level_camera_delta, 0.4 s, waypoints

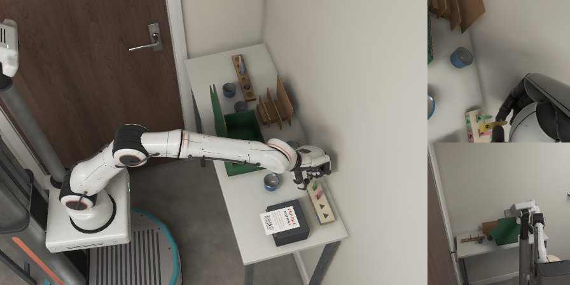R 271 1428 767, 27 93 -26, 62 4 78, 0, tips 24 52 154, 26 78 157, 9 62 97, -14 58 87, -31 57 78. Base. Camera 1541, -3 84 55, 100 4 0

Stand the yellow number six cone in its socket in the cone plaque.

R545527448509490487501t500502499i500498499m500500500r500500500l500500500 B500500500
